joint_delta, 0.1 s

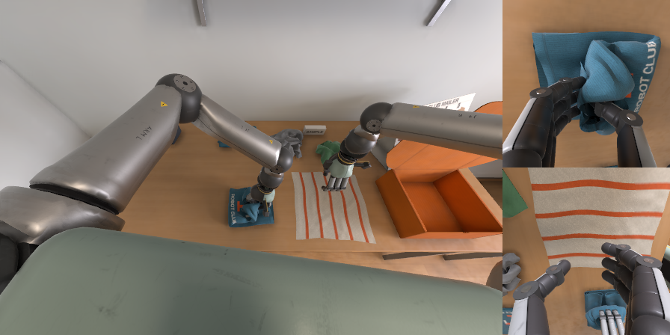R joints 95 48 -113 108 -71 -3 -38, 482 -257 967, -1 1 -100, -99 -14 1, 44, tips 0 -32 145, 23 30 147, 0 30 147, -23 30 147. L joints 88 -1 -123 99 -67 -4 107, 387 16 876, -2 16 -99, -13 98 16, 5, tips 0 10 144, 23 -9 146, 0 -12 147, -23 -10 146. Torso joints 849. Base. Head 7 57. Camera 125 7 1562, 53 7 -84, 13 -99 0

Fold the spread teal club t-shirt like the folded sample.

R501507499493499503487499t500500500i500500500m500500500r500500500 L500514504511514489496505t500505501i500495501m500499499r500496501 E500500
